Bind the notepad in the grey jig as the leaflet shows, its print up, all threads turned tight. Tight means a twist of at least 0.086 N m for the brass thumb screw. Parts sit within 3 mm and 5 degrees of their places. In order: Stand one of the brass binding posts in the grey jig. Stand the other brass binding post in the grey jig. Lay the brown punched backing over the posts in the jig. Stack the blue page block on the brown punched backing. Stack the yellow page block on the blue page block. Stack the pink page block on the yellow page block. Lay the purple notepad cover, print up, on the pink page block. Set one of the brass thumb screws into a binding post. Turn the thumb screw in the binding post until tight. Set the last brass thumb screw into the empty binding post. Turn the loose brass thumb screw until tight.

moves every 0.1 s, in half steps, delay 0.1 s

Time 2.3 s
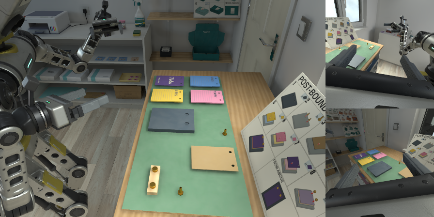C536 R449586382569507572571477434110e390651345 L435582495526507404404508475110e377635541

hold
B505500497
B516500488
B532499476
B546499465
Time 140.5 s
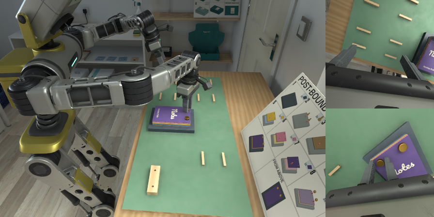C536 R518644445500600500460500408025e476584387 L495621502534594502504500400110e439590559

R500500500500380500500
R500500500500380500500
R500500500500380500500
R500500498500380500500
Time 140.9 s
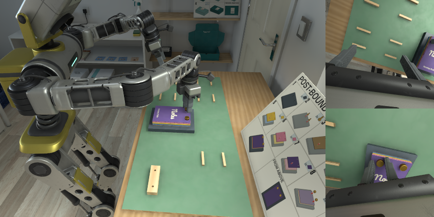C536 R518644445500600500546500411025e476585387 L495621502534594502504500400110e439590559

R500500500500378500500
R500500500502378500500
R500500500502380500500
R500500500500380500500
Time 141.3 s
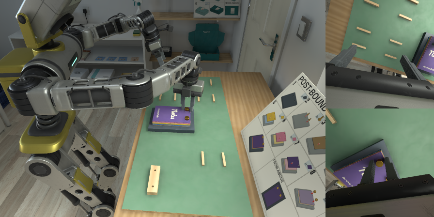C536 R518644445500600500598500481025e476586386 L495621502534594502504500400110e439590559

R500500500500380500500
R500500500500380500500
R500500500500378500500
R500500500500378500500
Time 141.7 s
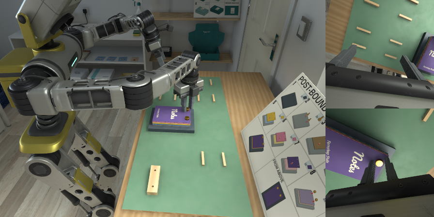C536 R518644445500600500577500564025e476587386 L495621502534594502504500400110e439590559

R500500500500380500500
R500500500500380500500
R500500500500380500500
R500500500500378500500
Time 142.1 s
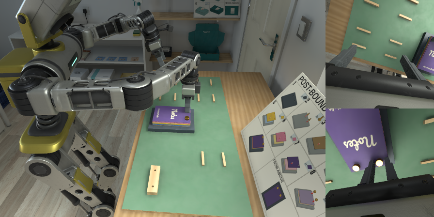C536 R518644445500600500499500600025e476587386 L495621502534594502504500400110e439590559

R500500500500386500475
R500500500500428500500
hold
hold
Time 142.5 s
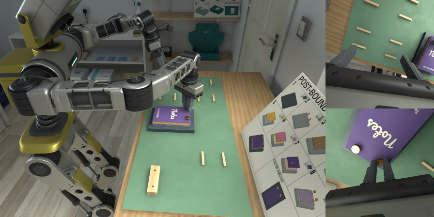C536 R518644445500600500431500572016e477588386 L495621502534594502504500400110e439590559

hold
hold
R500500500500550500500
R500500500500598500500
R500500500500620500500
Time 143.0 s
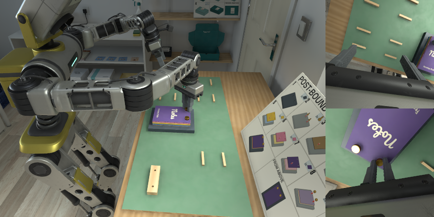C536 R518644445500600500440500580016e477588386 L495621502534594502504500400110e439590559

R500500500500620500500
R500500500500622500500e501492504
R500500500500622500500
R500500502500622500500
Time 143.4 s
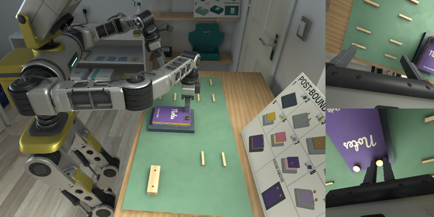C536 R518644445500600500524500597016e476587386 L495621502534594502504501400110e439590559

R500500502500620500500
R500500502500620500500
R500500502500622500500
R502500502500622498500
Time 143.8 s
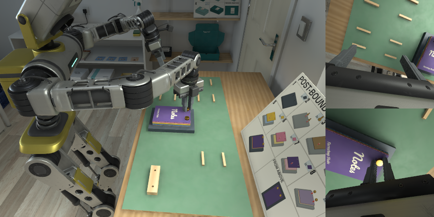C536 R518644445500600499591501542016e476586386 L495621502534594502504501400110e439590559

R502500502500622498500
R502500502502622498500
R502500502502622500500
R504500503500622500500
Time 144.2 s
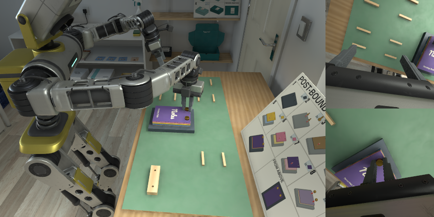C536 R518644445500600500589500455016e476586386 L495621502534594502504501400110e439590559

R504500503500620500500
R504500503500608498500
R504500501500598498500
R504500501500592498500
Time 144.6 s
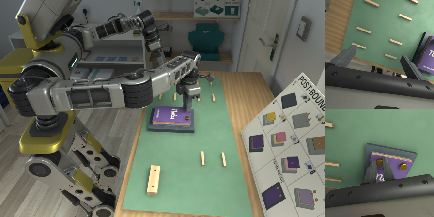C536 R518644445499600500525500403016e476586386 L495621502534594502504501400110e439590559

R504500501498592500500e498490502
R502500500500592500500
R500500502500590500500
R500500502500590500500
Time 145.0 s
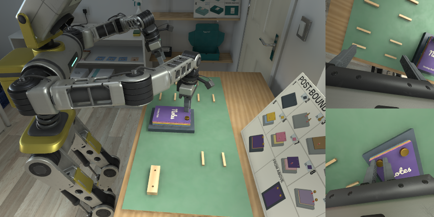C536 R518644445500600500459500409016e476584386 L495620502534594502504500400110e439590559

R502500502500592500500
R502500502500592500500
R502500502500590500500
R502500500500590500500
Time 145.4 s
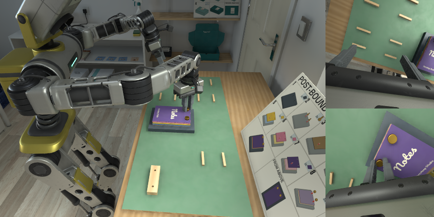C536 R518644445500600500412500453016e476584387 L495621502534594502504501400110e439590559

R502500500500590500500
R502500500500578500500
R502500500498562500500
R502500500498536500500
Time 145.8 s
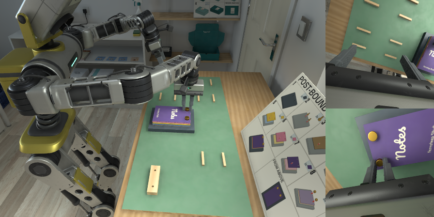C536 R518644445499600500401499513016e476583387 L495621502534594502504500400110e439590559

R502500498500514500500
hold
hold
R500500498500500500512
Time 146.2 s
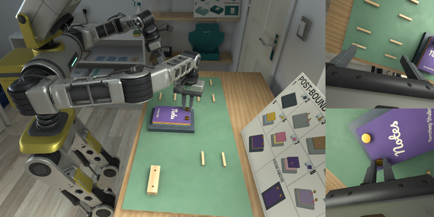C536 R518644445500600500404499529016e476583387 L495621502534594502504500400110e439590559

hold
R500500500
hold
R500498500
R500492500
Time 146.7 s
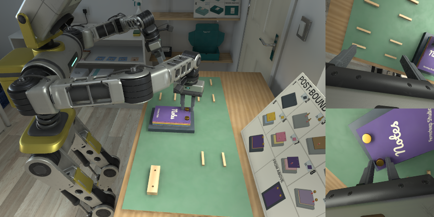C536 R518644445500600500404500529028e476583387 L495621502534594502504500400110e439590559

R500474500
R500454500
R495436493498486500500
R487426483494466501500
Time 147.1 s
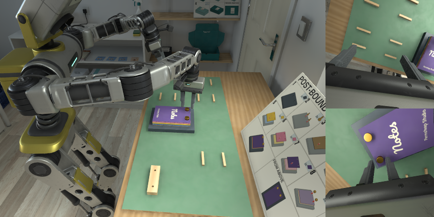C536 R518639445500600500404500529028e476580387 L495621502534594502504500400110e439590559

R477424471490440500540
R469430459486416499540
R465448450484400497540
R463470448485396495540
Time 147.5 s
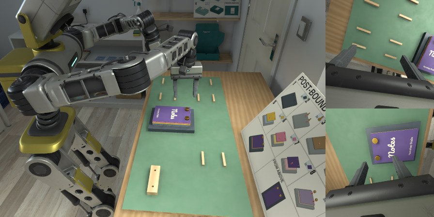C536 R514624439502600493401501487068e474571382 L495621502534594502504500400110e439590559

R461486448485394493524
R461496448486394489500
R461500448488394487500e470492413
R461500448493394486500
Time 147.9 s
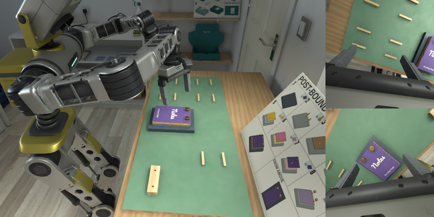C536 R506619428516598489439501421110e471568367 L495621502534594502504500400110e439590559

R463500450495396485500
R466500455499404485500
R472502466500426490500
R484500478501454494500
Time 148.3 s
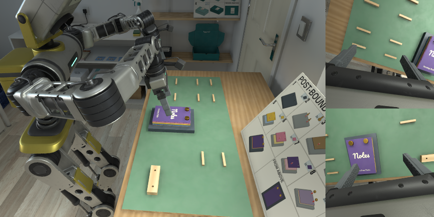C536 R498619417531595503510500400110e461570346 L495621502534594502504500400110e439590559

R494500491500478498500
hold
hold
R500500500500500500500
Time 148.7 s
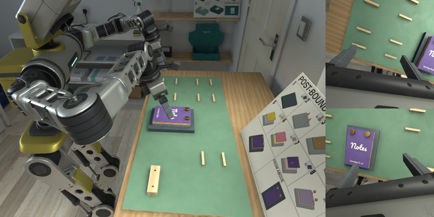C536 R496619414532594511531500405110e457573339 L495621502534594502504500400110e439590559

hold
hold
hold
hold
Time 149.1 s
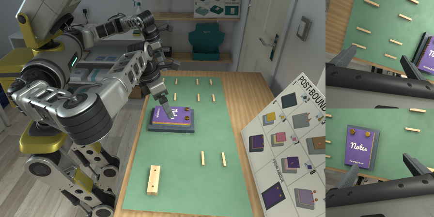C536 R496619414532594511531500405110e457573339 L495621502534594502504500400110e439590559

hold
hold
hold
hold
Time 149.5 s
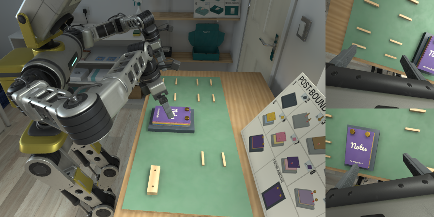C536 R496619414532594511531500405110e457573339 L495621502534594502504500400110e439590559

done
